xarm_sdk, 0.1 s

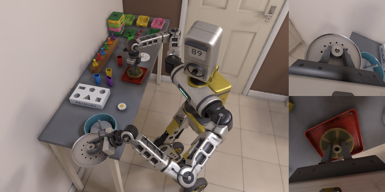R 185 -491 52, 0 0 -100, -81 -59 0, 28. L 625 63 180, 77 -36 -53, -42 -91 0, 35. Base. Camera 613 613 1044, -28 -62 -73, -91 42 0
right.set_servo_cartesian([184.9, -491.4, 51.6, 180.0, 0.1, -54.0])
right.set_gripper_position(219)
left.set_servo_cartesian([625.2, 63.4, 180.2, 179.5, -58.1, -24.4])
left.set_gripper_position(272)
base.move(0.0, 0.0, 0.0)

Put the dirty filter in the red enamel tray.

right.set_servo_cartesian([185.8, -490.3, 34.2, 180.1, 0.1, -54.2])
right.set_gripper_position(200)
left.set_servo_cartesian([624.5, 63.2, 181.0, 179.5, -58.2, -24.4])
left.set_gripper_position(195)
base.move(-0.2, 0.0, 0.0)
